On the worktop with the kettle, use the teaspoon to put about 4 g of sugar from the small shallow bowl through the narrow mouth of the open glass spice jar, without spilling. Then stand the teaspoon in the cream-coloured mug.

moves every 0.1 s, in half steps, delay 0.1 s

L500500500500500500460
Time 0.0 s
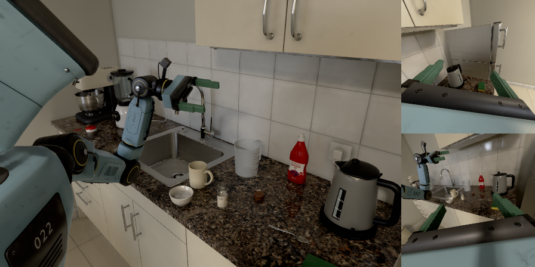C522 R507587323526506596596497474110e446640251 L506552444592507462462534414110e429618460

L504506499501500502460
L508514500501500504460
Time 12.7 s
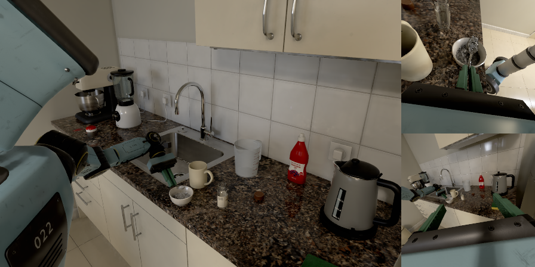C522 R507587323526507596596497474110e446640251 L467656490547559434420497440006e403613463

L506490500500500500500e494484508
L513482500506498505500
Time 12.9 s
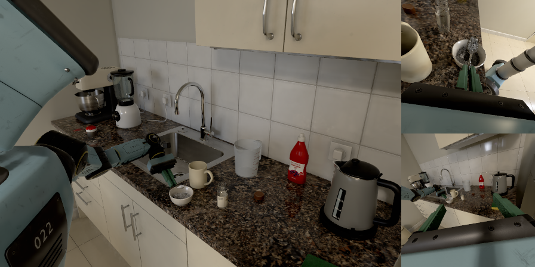C522 R507587323526507596596497474110e446640251 L467656489548556432420497440006e404613464

L520476498508498506500
L529466498511498507500
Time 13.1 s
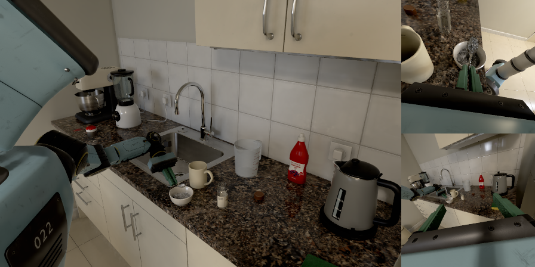C522 R507587323526507596596497474110e446640251 L469654490548558434420497440006e403611464

L535460498511496509500
L544458495514496513500
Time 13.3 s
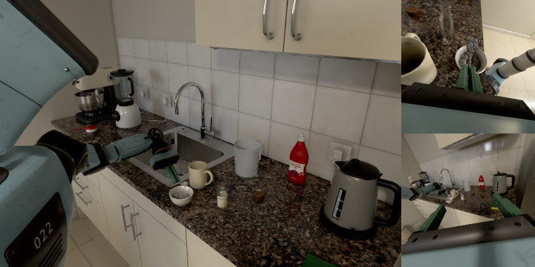C522 R507587323526506596596497474110e446640251 L473650489546563437421497439006e402608466

L554458492517496514500
L558462493517494514500
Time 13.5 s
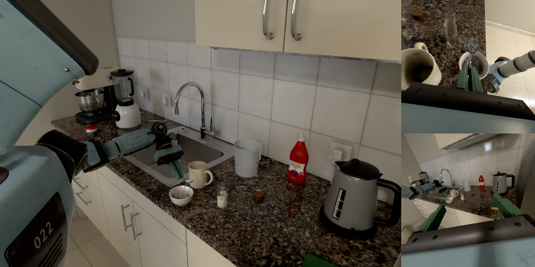C522 R507587323526506596596497474110e446640251 L476646489544567440422496438006e403607466

L558470491514494513500
L558482491514494511500
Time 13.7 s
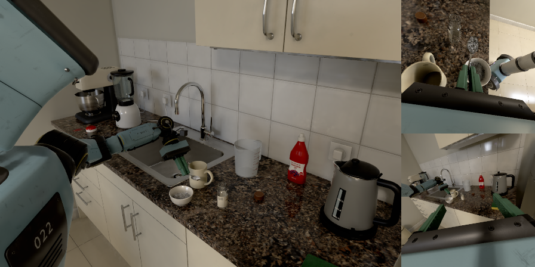C522 R507587323526506596596497474110e446640251 L484641488541574447423496436006e407602469

L558490491514494511500
L550496493512496511500
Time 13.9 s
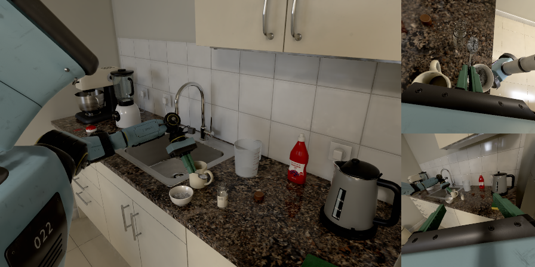C522 R507587323526506596596497474110e446640251 L489640487539578450424496435006e408601470

L542498494511496507500
L532500495508496506500
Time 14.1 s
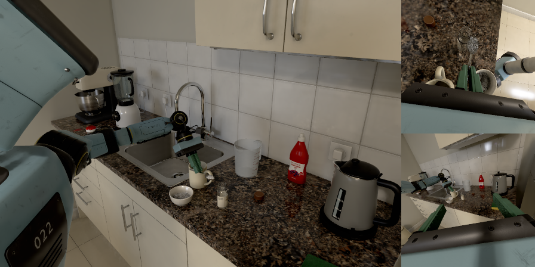C522 R507587323526506596596497474110e446640251 L495639486536581454426495433006e412597472

L524502497506498505500
L516502499503498503500
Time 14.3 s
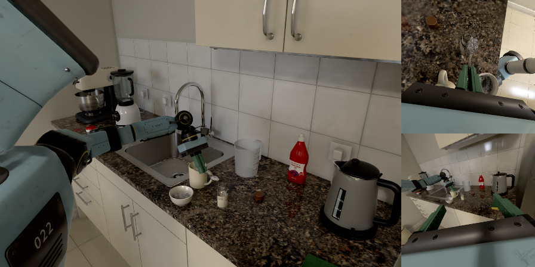C522 R507587323526506596596497474110e446640251 L499640485534584458427496432006e415595473

L508502500502498501500
L502500499502500501500
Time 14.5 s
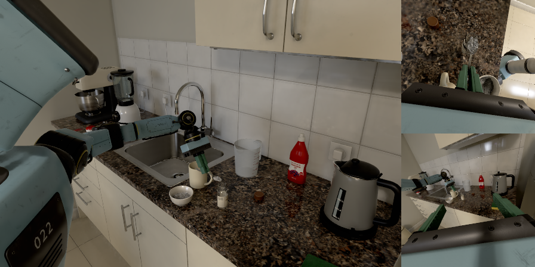C522 R507587323526506596596497474110e446640251 L501640485533585459427496431006e417593473

hold
hold
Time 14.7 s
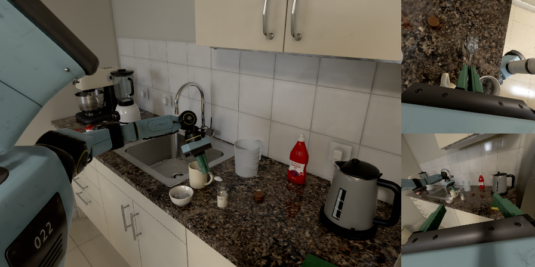C522 R507587323526506596596497474110e446640251 L501640485533585460427496431006e417593473

hold
L500500500
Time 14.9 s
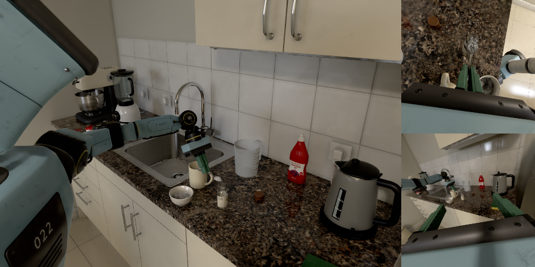C522 R507587323526506596596497474110e446640251 L501640485533585460427496432006e417592473

hold
L502498499501500502500
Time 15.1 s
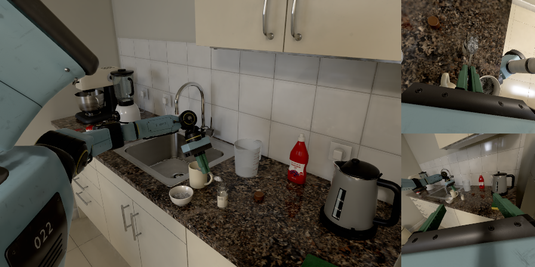C522 R507587323526506596596497474110e446640251 L501640485533585460427496432006e417592473

L502496499506500507500
L502492499514500513500
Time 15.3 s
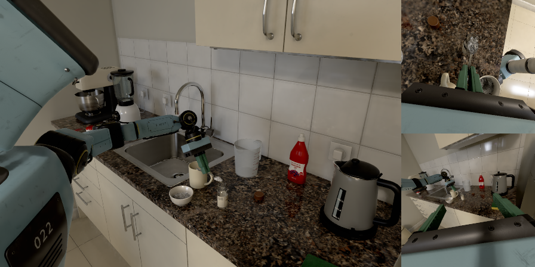C522 R507587323526507596596497474110e446640251 L501640485532586460427495432006e417591474

L501488498520500519500
L505484496523500522500
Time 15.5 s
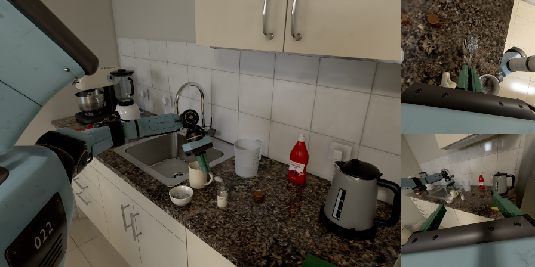C522 R507587323526507596596497474110e446640251 L501639485529589464427496431006e418590474

L507484494524500524500
L507482494524500524500
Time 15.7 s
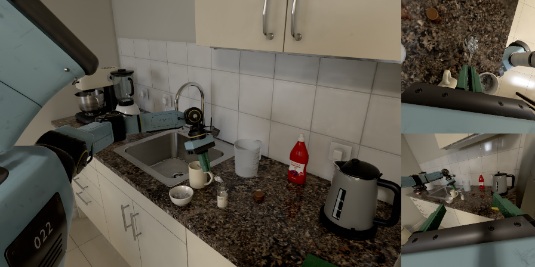C522 R507587323526506596596497474110e446640251 L502638484521594472428495431006e420584475

L507480494525500522500
L508482493525500522500
